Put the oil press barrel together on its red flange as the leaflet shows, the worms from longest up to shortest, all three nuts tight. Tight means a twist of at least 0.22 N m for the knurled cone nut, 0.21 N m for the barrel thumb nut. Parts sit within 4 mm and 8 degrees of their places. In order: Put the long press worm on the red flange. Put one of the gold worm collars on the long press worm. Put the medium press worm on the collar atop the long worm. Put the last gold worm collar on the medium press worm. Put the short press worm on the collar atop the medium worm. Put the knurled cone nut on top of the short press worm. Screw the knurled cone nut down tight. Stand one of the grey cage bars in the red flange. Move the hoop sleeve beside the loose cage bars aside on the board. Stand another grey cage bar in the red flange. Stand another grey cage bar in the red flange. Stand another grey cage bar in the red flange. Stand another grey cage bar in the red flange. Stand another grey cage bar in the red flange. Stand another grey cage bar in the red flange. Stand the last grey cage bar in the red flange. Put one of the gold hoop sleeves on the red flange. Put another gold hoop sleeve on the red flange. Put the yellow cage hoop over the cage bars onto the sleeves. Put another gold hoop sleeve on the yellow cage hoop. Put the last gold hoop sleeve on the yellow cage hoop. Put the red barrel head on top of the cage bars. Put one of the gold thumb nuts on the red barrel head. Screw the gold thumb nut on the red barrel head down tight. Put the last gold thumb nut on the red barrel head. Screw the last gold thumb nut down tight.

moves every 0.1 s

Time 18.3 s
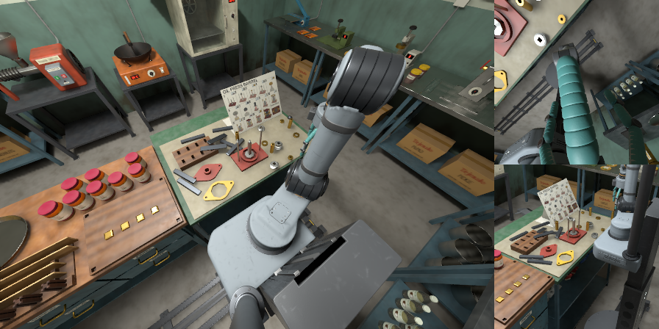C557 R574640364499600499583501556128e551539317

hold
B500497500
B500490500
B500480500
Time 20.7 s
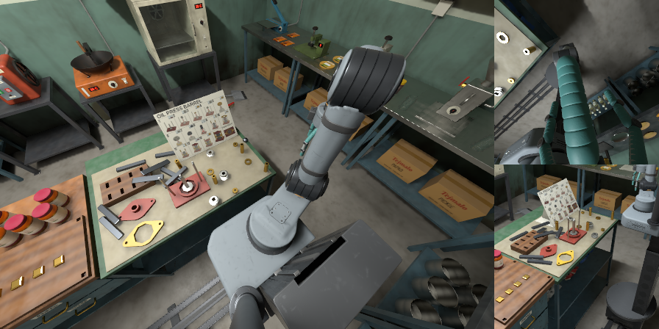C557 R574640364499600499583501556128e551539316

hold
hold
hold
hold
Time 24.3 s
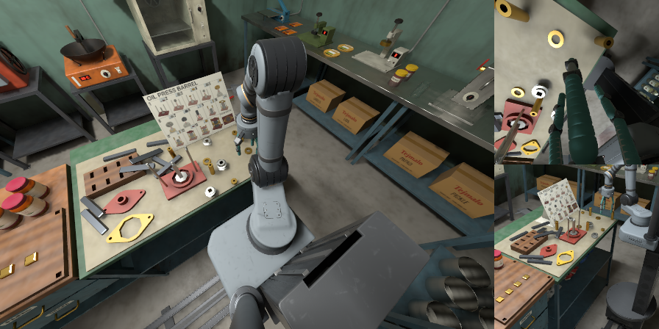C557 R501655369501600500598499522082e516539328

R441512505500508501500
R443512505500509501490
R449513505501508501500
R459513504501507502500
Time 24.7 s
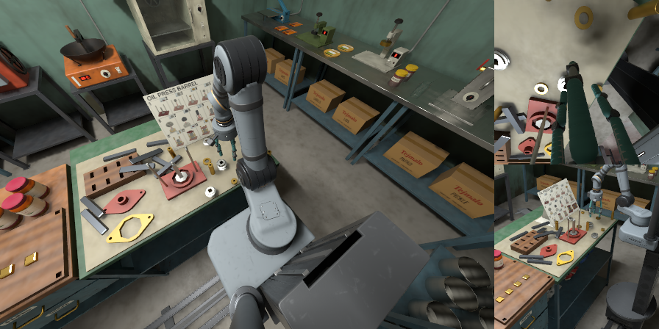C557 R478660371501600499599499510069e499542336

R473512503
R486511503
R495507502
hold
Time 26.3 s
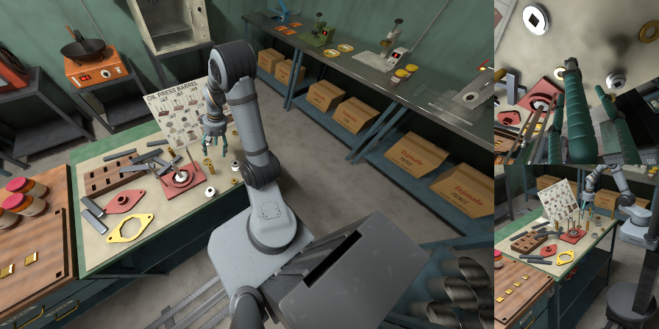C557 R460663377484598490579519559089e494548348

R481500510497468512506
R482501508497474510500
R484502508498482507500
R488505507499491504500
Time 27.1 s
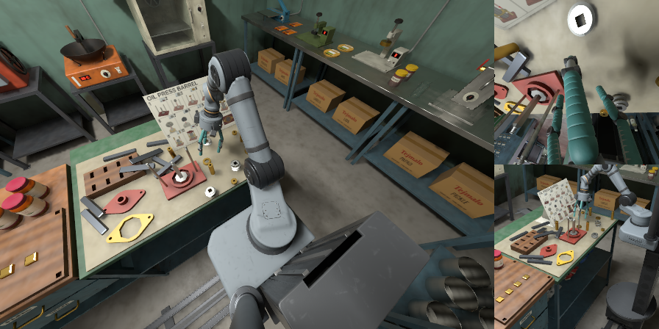C557 R451666382477595479551530581092e491556359

hold
hold
R503504492
R504509484499500499500
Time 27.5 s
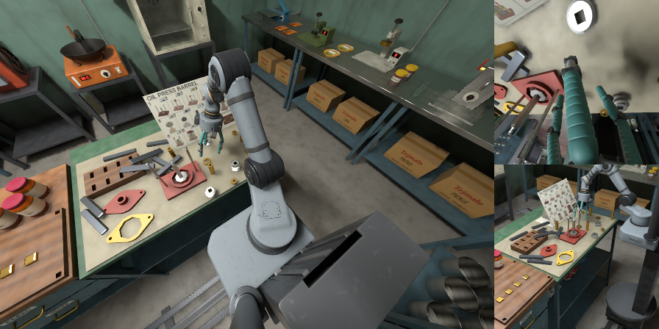C557 R452667379477595479551530580092e491556358

R502515484
R498519488
R496521492
R496519495
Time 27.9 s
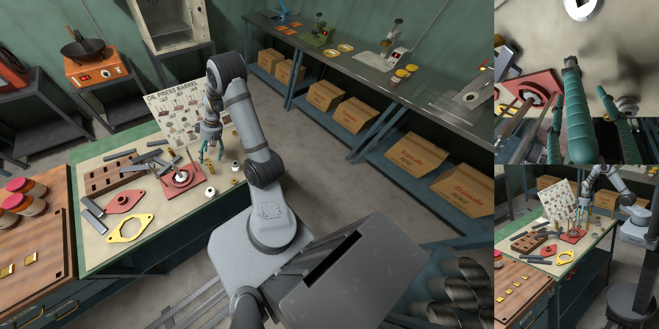C557 R452675375478595479551530580092e489558359

R497513497
R498508498
R498504499
hold
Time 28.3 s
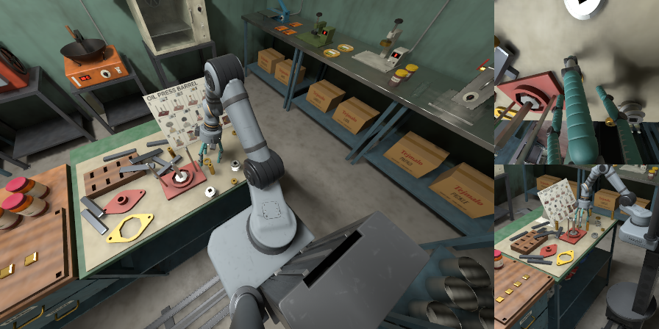C557 R451678374478595479552530580092e487560361

R500500500
R501500500500500500460
R501500500500500500460
R500500500500500500460
R500500500500500500460
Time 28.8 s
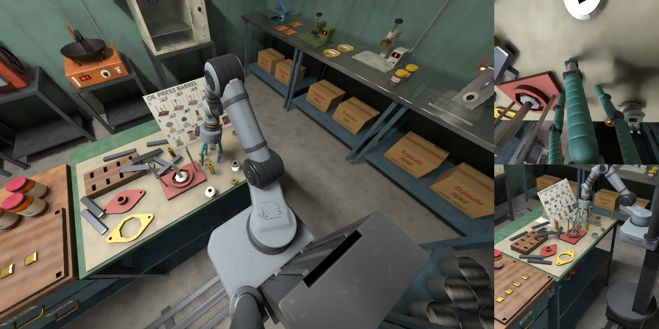C557 R451678374478595479551530580079e487560361

R500500500500500500462
hold
hold
hold
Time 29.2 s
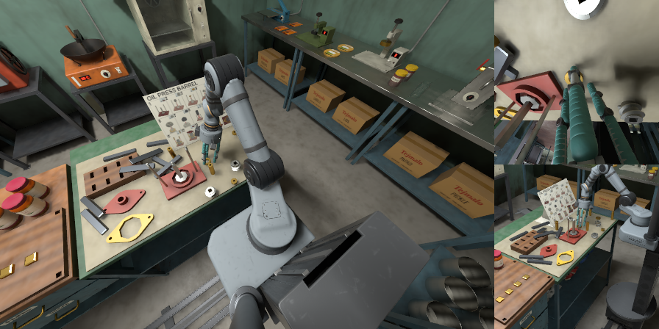C557 R451678374478595479551530580044e487560361

R500500500
hold
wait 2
R498491502500499500500
R494482505500497500500
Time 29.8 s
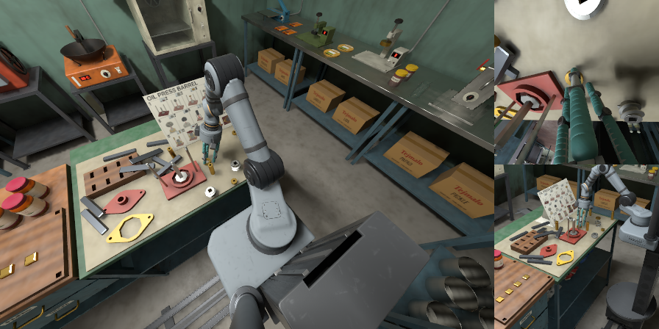C557 R451678374478595479551530580041e487559360

R482475508501494499500
R468472510503491499500
R458469511504488498500
R455464508505486498500
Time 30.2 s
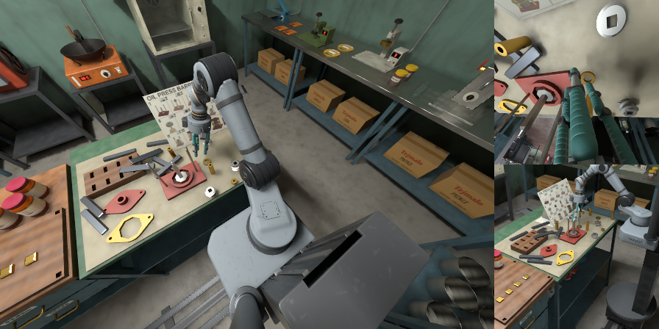C557 R438665378482596479540526588041e481558356

R459460498505484498500
R465457485505483498500
R475457470504483498500
R485460458504484498500
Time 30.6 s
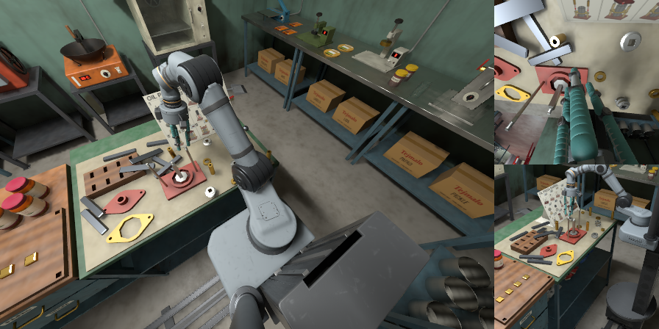C557 R425649375488598482521520596041e473555347

R492463452503485497500
R495466451503485497500
R496475456502486497500
R497485462502488498500
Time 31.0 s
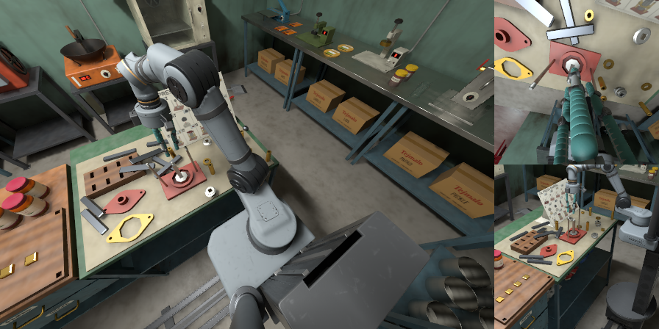C557 R421632353496599487498513599041e474547332

R498498475500493498500
R499508487499497499500
R499509496
R500504499
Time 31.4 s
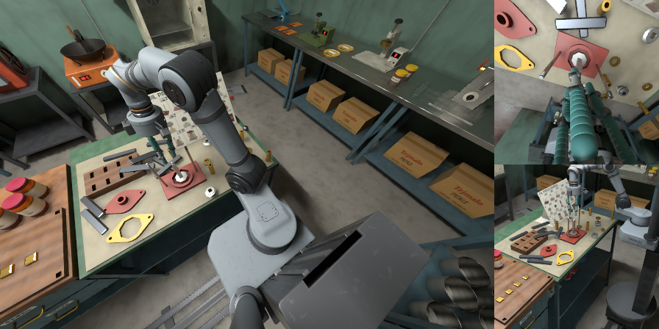C557 R421634346498599487491513599041e473546328

hold
hold
hold
hold
hold
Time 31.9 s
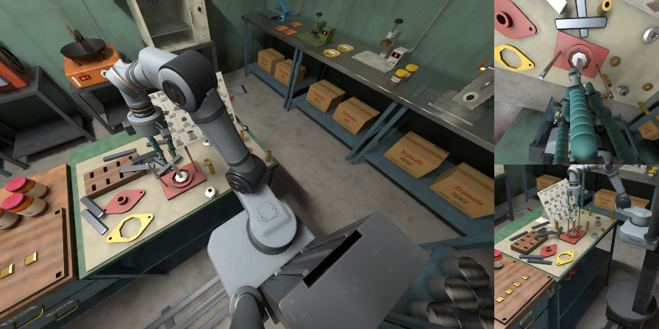C557 R421634346498599487491513599041e473546329

R500500500500500500512
R500499500500500500524
hold
R500499500
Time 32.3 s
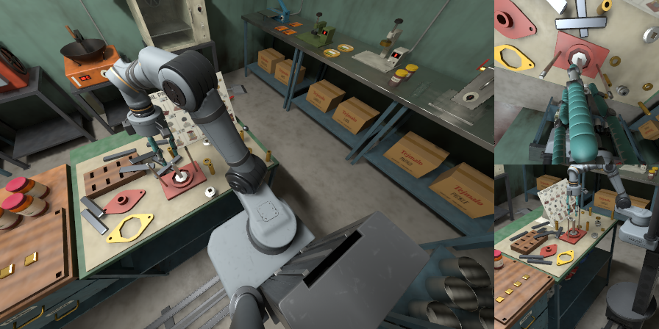C557 R421633346498599487491513599061e473546329

hold
hold
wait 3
R501491499
R504482498501500500500
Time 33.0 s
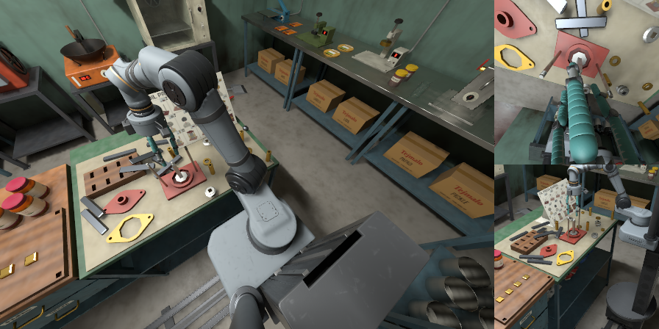C557 R421632345498599486491513599065e474546328

R517482492
R530489484502500499500
R541503479502500499500
R547517478502500499503
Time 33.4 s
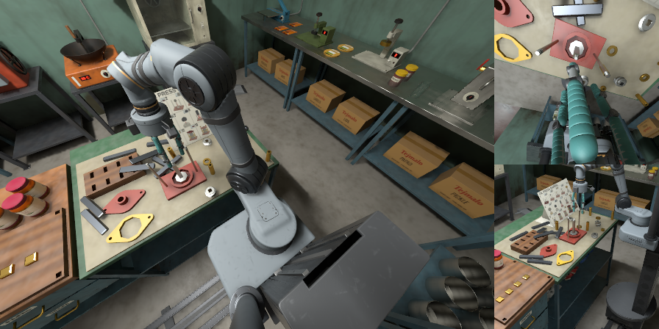C557 R432628340498599490491510599065e486541322

R550526485502500499503
R550529496502500499500
R547530512502500499500
R543529526502500499500
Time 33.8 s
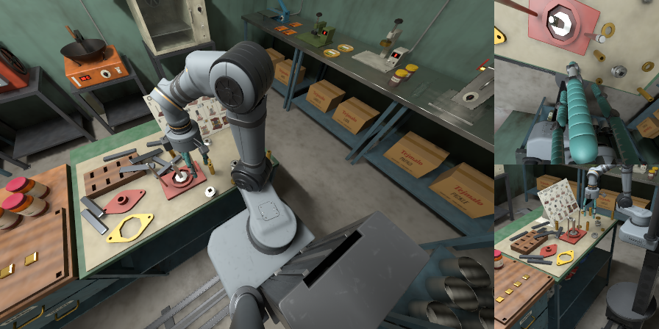C557 R454640339498600494491506599068e501538319

R539528536502500498500
R535526541503500498500
R533525543503500499500
R532525542503500499500
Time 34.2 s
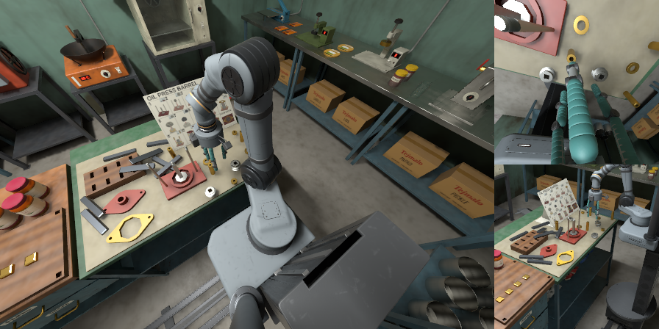C557 R469652355499600497491503600068e503540327

R529525538503500499500
R523523531503500500500
R515518520
R507514511
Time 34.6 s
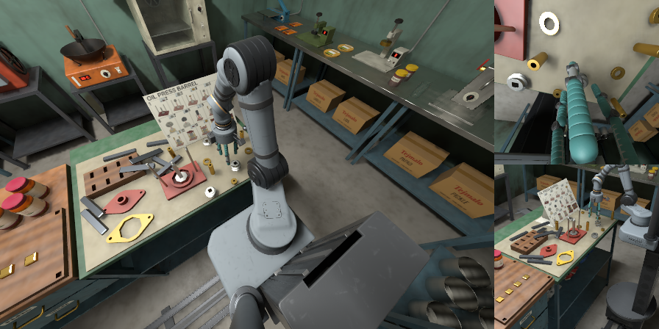C557 R480662368499600499491501600068e503543338

R502508505
R500503502501500499500
hold
hold
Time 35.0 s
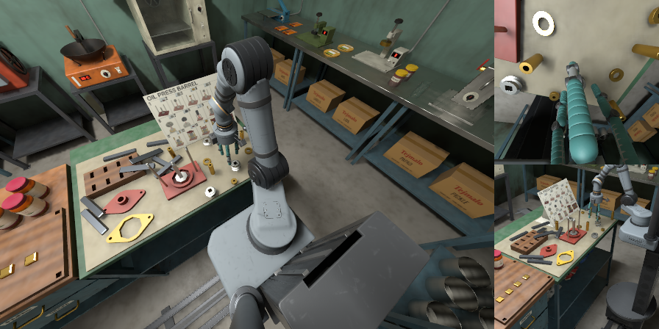C557 R480664370500600500491500600068e502544340

hold
hold
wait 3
R505504496
R511508492
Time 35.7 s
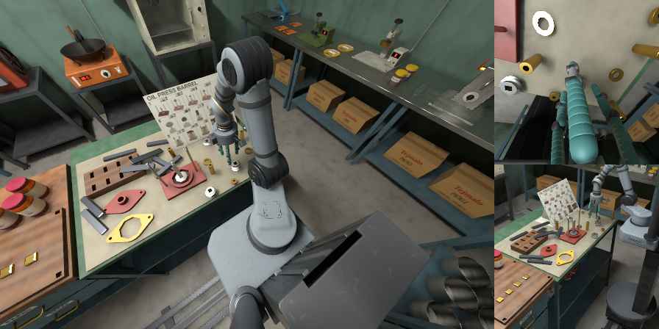C557 R481665369500600500491500600068e502544340

R515512490
R515515490500500501500e507504506
R510519493e504508511
R505521497e497511514
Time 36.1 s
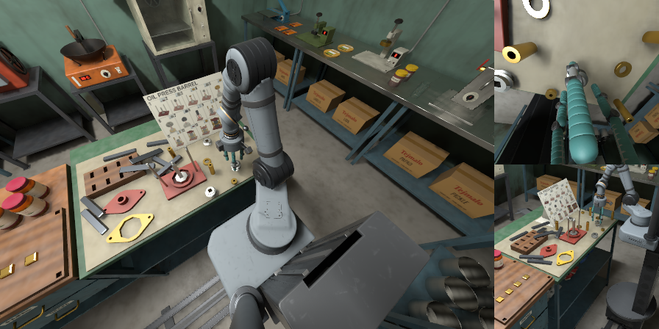C557 R486670365500600500491500600068e504545343

R501519500e494512514
R499516500e495512511
R500511500e497508507
R500507500e499505504
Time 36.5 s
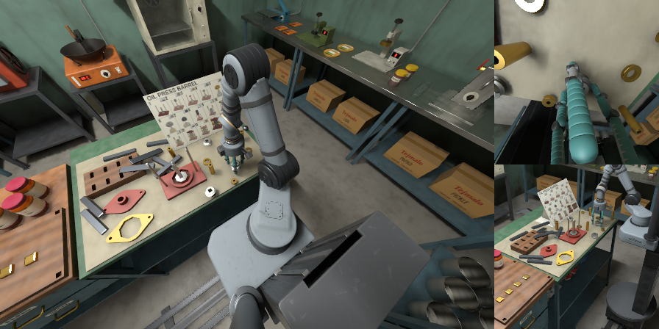C557 R487678365500600500491500600068e502550348

R500503500
hold
hold
R500500500500500500473
